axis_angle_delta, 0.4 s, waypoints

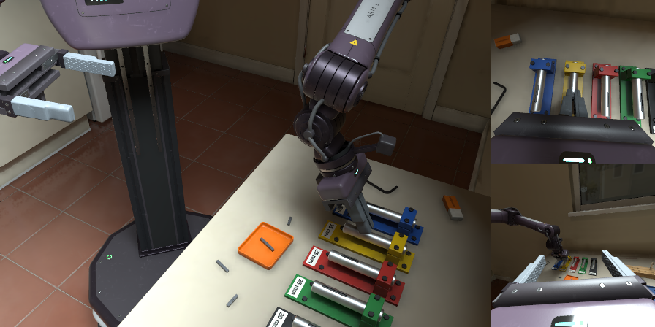R 387 -69 321, 45 89 -7, 89 -45 -2, 110. L 493 341 53, 36 36 -86, 71 -71 0, 4. Camera 945 -1 606, -75 21 -62, 27 96 0

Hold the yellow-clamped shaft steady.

right position: 0.1 0.1 0.0
left position: 0.1 0.1 -0.3; gripper: 1.9
